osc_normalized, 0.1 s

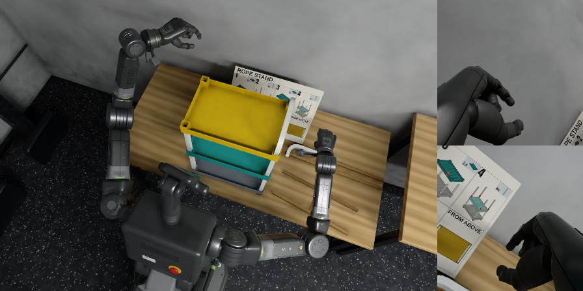R 689 -430 196, 40 6 -91, 91 4 41, 14, tips 15 27 124, 15 67 125, 6 43 74, -10 40 66, -22 39 60. L 691 122 595, 45 -47 -76, -61 46 -65, 12, tips 15 -27 125, 15 -66 125, 6 -43 74, -10 -41 66, -21 -39 60. Base. Camera -14 -225 1437, 38 14 -91, 34 -94 0

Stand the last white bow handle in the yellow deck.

[0.034, -0.021, -0.171, -0.014, 0.122, -0.043, 0.71, 0.000, 0.000, 0.000, 0.000, 0.000, 0.000, 0.000, 0.000, 0.000, 0.000, 0.000, 0.000, 0.000, 0.000, 0.000, 0.000, 0.000, 0.000, 0.000, 0.000, 0.000, 0.74, 0.000, 0.000, 0.000, 0.000, 0.000, 0.000, 0.000, 0.000, 0.000, 0.000, 0.000, 0.000, 0.000, 0.000, 0.000, 0.000, 0.000, 0.000]
